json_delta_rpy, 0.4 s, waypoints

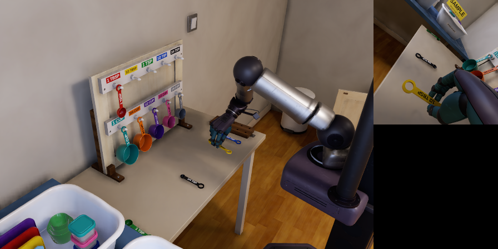R 505 53 79, 11 17 -98, 0 99 17, 11, tips 15 33 125, 24 59 125, 6 59 126, -10 41 60, -21 40 54. Base. Camera -231 987 904, 60 -60 -52, -70 -71 1

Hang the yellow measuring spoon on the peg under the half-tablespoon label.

{"arm": {"position": {"x": 15.9, "y": 34.4, "z": 52.9}, "rotation": {"roll": 19.9, "pitch": 5.7, "yaw": -19.5}, "grip": 0.00, "thumb": {"thumb_x": 0.1, "thumb_y": 6.4, "thumb_z": -2.1}, "index": {"index_x": -0.5, "index_y": -2.8, "index_z": -0.9}, "middle": {"middle_x": -0.2, "middle_y": -2.3, "middle_z": -0.8}, "ring": {"ring_x": -0.1, "ring_y": 0.3, "ring_z": -0.6}, "little": {"little_x": 0.3, "little_y": 0.2, "little_z": -0.1}}, "base": {"forward": 0.1, "left": 0.0, "turn_left": 0.0}}
